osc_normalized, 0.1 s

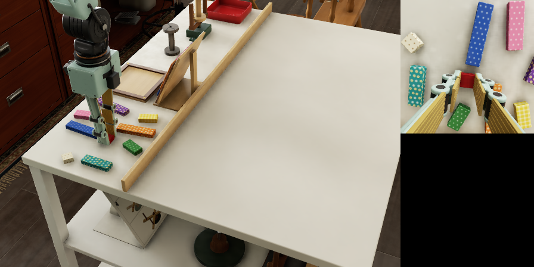R 756 -118 828, 0 0 -100, 100 -8 0, 26. Base. Camera -192 -751 1716, 73 27 -63, 33 -94 -2

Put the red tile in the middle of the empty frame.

[0.003, 0.001, 0.050, 0.000, 0.000, 0.000, 0.76, 0.000, 0.000, 0.000]
